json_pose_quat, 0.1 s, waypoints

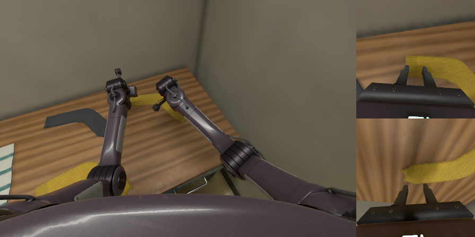R 593 -6 878, 23 -25 -94, 74 67 1, 40. L 680 267 876, 55 7 -84, 13 -99 0, 35. Base. Head 0 56. Camera 127 2 1476, 56 0 -83, 0 -100 0
{"right": {"position": [0.593, -0.006, 0.878], "rotation": [0.161, 0.401, 0.899, -0.069], "gripper": 0.040}, "left": {"position": [0.680, 0.267, 0.876], "rotation": [0.018, -0.956, -0.064, -0.287], "gripper": 0.035}, "base": [0.000, 0.000, 0.000], "head": [0.002, 0.977]}

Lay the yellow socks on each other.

{"right": {"position": [0.601, -0.007, 0.830], "rotation": [0.161, 0.397, 0.901, -0.073]}, "left": {"position": [0.694, 0.272, 0.829], "rotation": [0.019, -0.956, -0.064, -0.286]}, "head": [0.004, 0.978]}
